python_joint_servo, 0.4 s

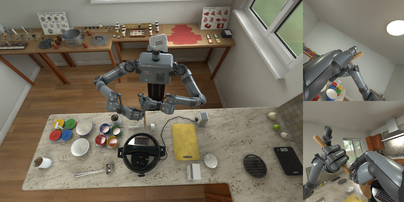R joints 40 66 -18 116 133 -36 9, 527 -48 440, -23 89 -39, 76 42 50, 4, tips 17 39 123, 25 61 124, 6 58 124, -13 55 121. L joints 49 45 -24 119 131 -34 25, 440 -81 506, -60 -80 -7, -70 56 -44, 0, tips 66 -95 80, 25 -46 57, 6 -44 53, -14 -42 47. Torso joints 782. Base. Camera 922 70 1272, -51 -7 -86, -11 99 -1
right.servo_j([0.697, 1.160, -0.308, 2.033, 2.322, -0.634, 0.158])
right.gripper.move(0.004)
right.move_thumb(0.017, 0.039, 0.123)
right.move_index(0.025, 0.061, 0.124)
right.move_middle(0.006, 0.058, 0.124)
right.move_ring(-0.013, 0.055, 0.121)
left.servo_j([0.857, 0.778, -0.411, 2.068, 2.289, -0.599, 0.444])
left.gripper.move(0.000)
left.move_thumb(0.066, -0.095, 0.080)
left.move_index(0.025, -0.046, 0.057)
left.move_middle(0.006, -0.044, 0.053)
left.move_ring(-0.014, -0.042, 0.047)
torso.move(0.782)
base.move(0.000, 0.000, 0.000)

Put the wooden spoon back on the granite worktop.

right.servo_j([0.697, 1.160, -0.308, 2.034, 2.322, -0.633, 0.158])
right.gripper.move(0.023)
right.move_thumb(0.017, 0.029, 0.123)
right.move_index(0.026, 0.070, 0.124)
right.move_middle(0.006, 0.066, 0.124)
right.move_ring(-0.014, 0.066, 0.121)
left.servo_j([0.858, 0.772, -0.409, 2.063, 2.291, -0.608, 0.436])
left.move_index(0.025, -0.048, 0.056)
left.move_middle(0.006, -0.047, 0.053)
left.move_ring(-0.014, -0.044, 0.047)
